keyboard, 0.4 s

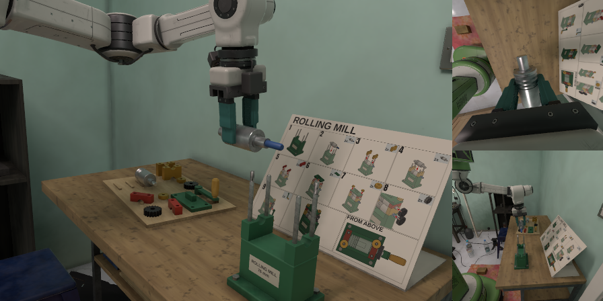R 31 126 684, 8 99 7, 77 -10 63, 41. Base. Camera 393, 1 23 97, 100 -4 0

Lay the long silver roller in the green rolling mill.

> d52 f17 s68 k3 j3 x40
